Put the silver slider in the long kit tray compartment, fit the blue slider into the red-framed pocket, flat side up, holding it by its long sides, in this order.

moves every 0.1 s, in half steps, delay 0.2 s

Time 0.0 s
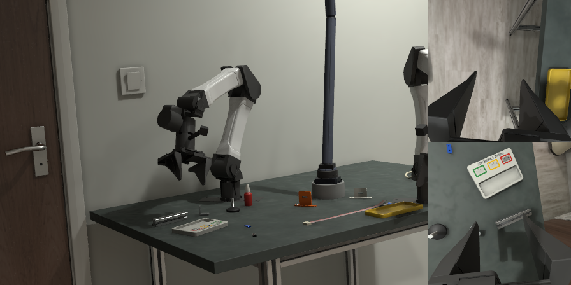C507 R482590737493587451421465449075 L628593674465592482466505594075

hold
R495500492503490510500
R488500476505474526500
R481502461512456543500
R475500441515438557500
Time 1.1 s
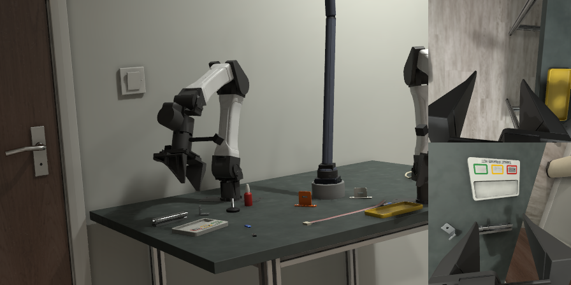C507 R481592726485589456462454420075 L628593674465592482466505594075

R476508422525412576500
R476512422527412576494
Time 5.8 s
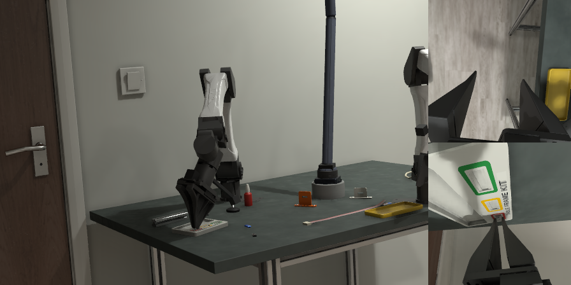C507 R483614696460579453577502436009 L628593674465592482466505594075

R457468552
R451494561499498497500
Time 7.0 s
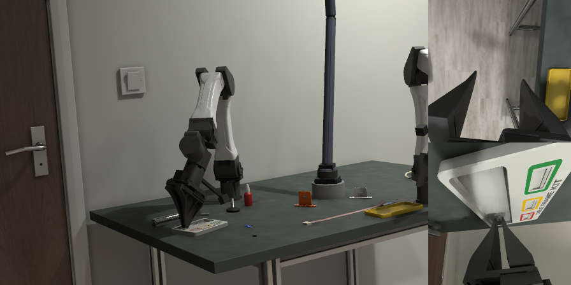C507 R475615705461580454577500436009 L628593674465592482466505594075

hold
hold
hold
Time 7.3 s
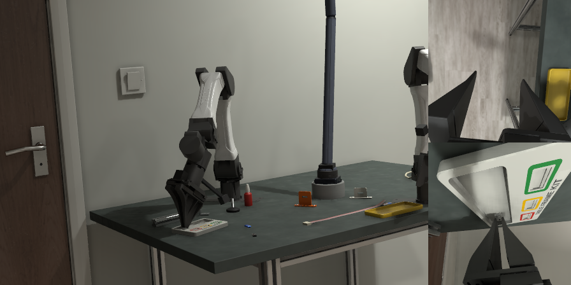C507 R475615705461580454577500436009 L628593674465592482466505594075

R501516509
R502490507503498499500
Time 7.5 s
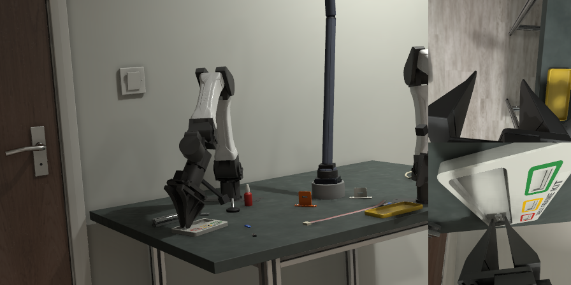C507 R475615705461580454577501436018 L628593674465592482466505594075

R502462507503496499500
R508442507507488498500
R517426506510476497500
R537422499517456496500
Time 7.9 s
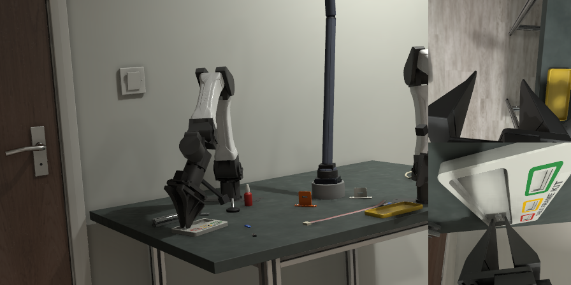C507 R475615705461580454577501436018 L628593674465592482466505594075

R562434496523436496503
R591458502532418495500
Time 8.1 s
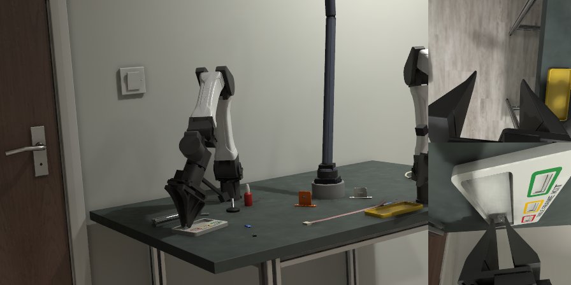C507 R476614707463582456578502438018 L628593674465592482466505594075

R617480512539406493504
R633494516543396493500
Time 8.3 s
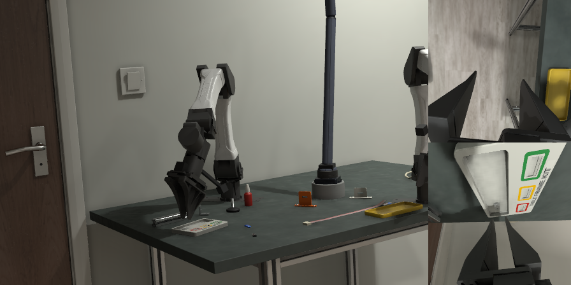C507 R477608705466582454583503444021 L628593674465592482466505594075

R634502519543394493504
R630508517541392492500
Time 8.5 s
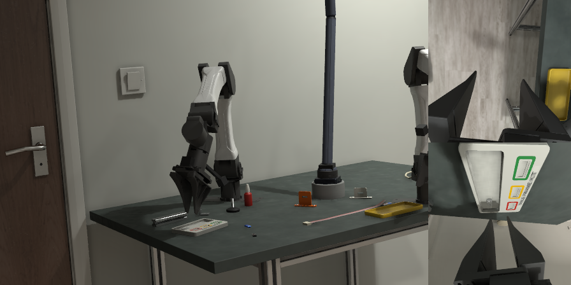C507 R483605704474585454591506459025 L628593674465592482466505594075

R626512518540394491500
R620518516535398492500
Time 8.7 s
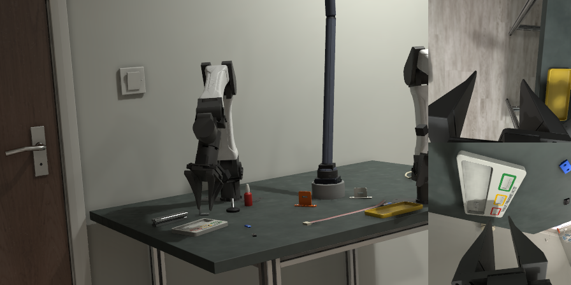C507 R492604704485588456598507480029 L628593674465592482466505594075

R612524510529406492500
R593538508522422491500
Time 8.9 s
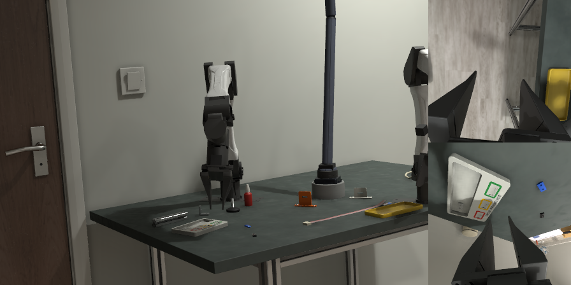C507 R500604704495592461600507503029 L628593674465592482466505594075

R574554509517442494500
R552556509514464497500
